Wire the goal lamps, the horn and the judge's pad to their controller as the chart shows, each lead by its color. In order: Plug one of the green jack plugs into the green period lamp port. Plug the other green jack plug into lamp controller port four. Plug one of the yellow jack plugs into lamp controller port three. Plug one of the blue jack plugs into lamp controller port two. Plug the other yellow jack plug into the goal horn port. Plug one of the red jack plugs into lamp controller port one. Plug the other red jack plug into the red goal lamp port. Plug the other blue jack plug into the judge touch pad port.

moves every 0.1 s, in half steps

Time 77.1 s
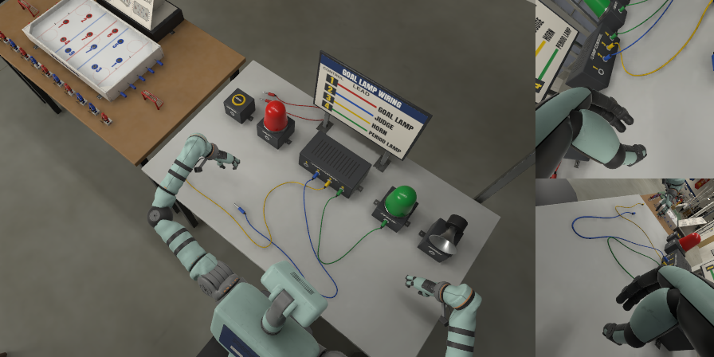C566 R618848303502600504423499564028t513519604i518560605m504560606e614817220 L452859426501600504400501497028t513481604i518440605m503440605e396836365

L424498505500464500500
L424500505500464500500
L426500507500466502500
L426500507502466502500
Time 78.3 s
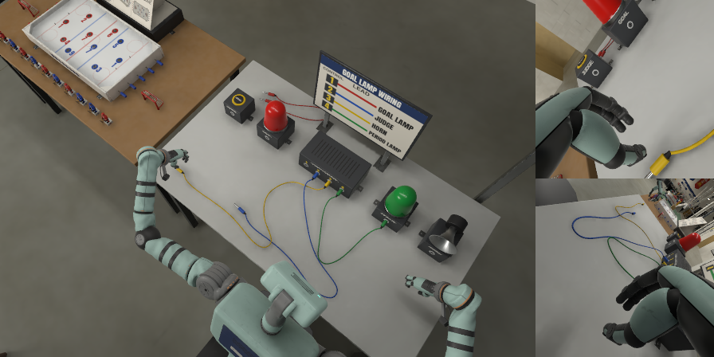C566 R618848303502600504423499564028t513519604i518560605m504560606e614817220 L404861432497600504432501427028t513481604i518440605m503440605e384847349

L471498503502486500500
L486498502500492500500
hold
hold
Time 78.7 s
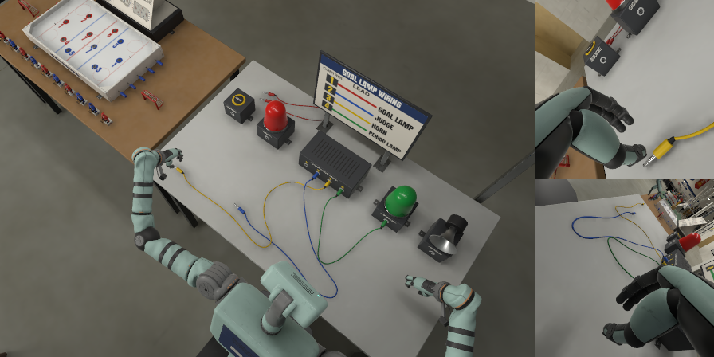C566 R618848303502600504423499564028t513519604i518560605m504560606e614817220 L400861433497600504437501422028t513481604i518440605m503440605e384847349

L501496496
hold
L500502498
L500516498
L501530496
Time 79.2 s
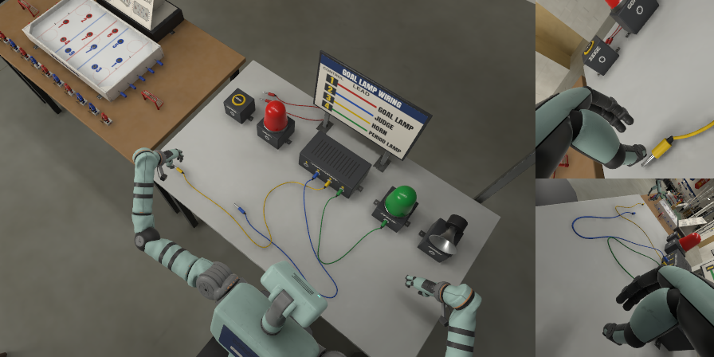C566 R618848303502600504423499564028t513519604i518560605m504560606e614817220 L400863433496600504437501422028t513481604i518440605m503440605e384848348

L501542496
L500546498
L500544498502500500500
L501540496
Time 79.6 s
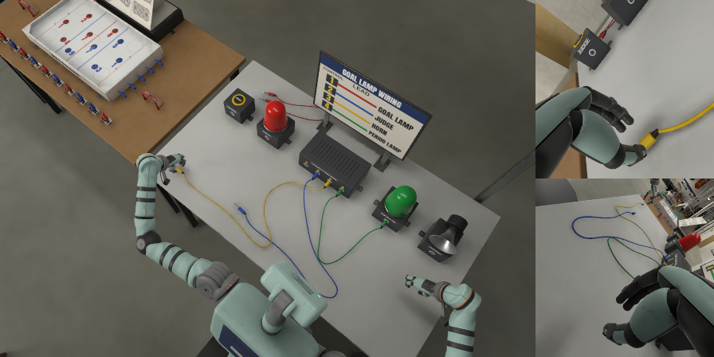C566 R618848303502600504423499564028t513519604i518560605m504560606e614817220 L400874433496600504437501422028t513481604i518440605m503440605e383855346

L501532496
L500526498
L498518498
L498510498
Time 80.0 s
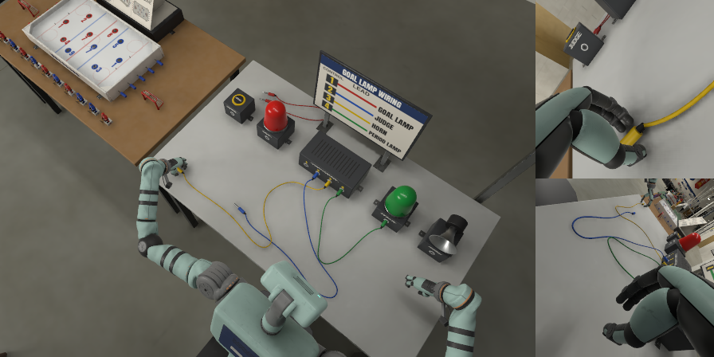C566 R618848303502600504423499564028t513519604i518560605m504560606e614817220 L400880433496600505437501422028t513481604i518441605m503440605e384859345

hold
hold
hold
Lt500496500i500505500m500504500
Lt500490500i500511500m500510500
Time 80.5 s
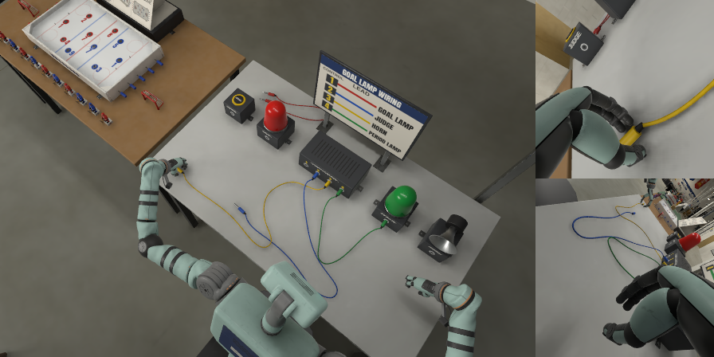C566 R618848303502600504423499564028t513519604i518560605m504560606e614817220 L400880433496600505437501423028t512481604i518441605m503441605e384859345

Lt501497500i500502500m501500500
Lt501492498i500507498m500502499
Lt501487497i499510497m500503499
Lt501487496i499511497m500506499
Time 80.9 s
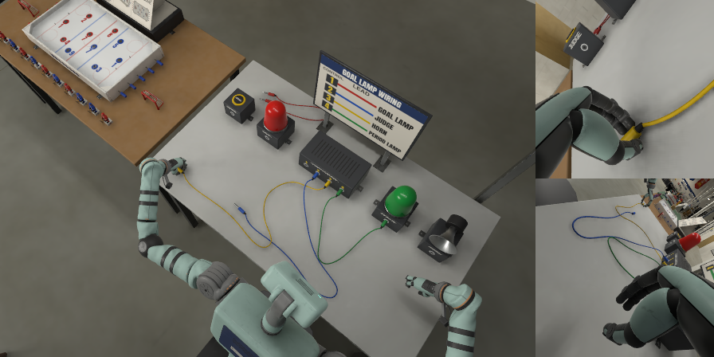C566 R618848303502600504423499564028t513519604i518560605m504560606e614817220 L400881433497600505437502423016t513474604i518446605m503445604e384859345

hold
Lt501491497
Li500508498
hold
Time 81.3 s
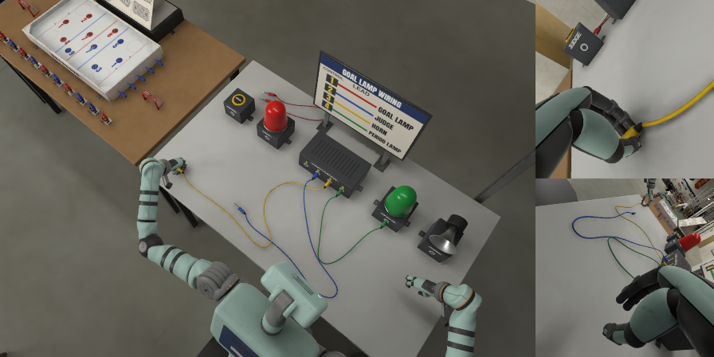C566 R618848303502600504423499564028t513519604i518560605m504560606e614817220 L400881433497600505437502423010t513470603i517449605m503448605e384859345

hold
L498482498
L503458496500502500500
L518434491502510498500
